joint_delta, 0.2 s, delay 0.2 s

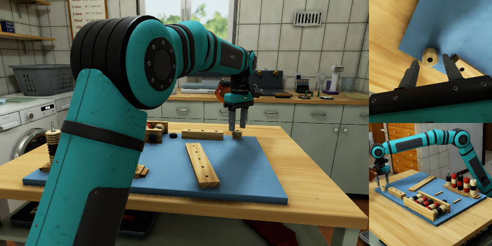R joints 27 22 73 0 85 -68, 789 -364 945, 0 0 -100, -67 74 0, 50. Camera -37 -218 1180, 96 6 -26, 6 -100 0

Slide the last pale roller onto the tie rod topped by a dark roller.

R500500518500481500500
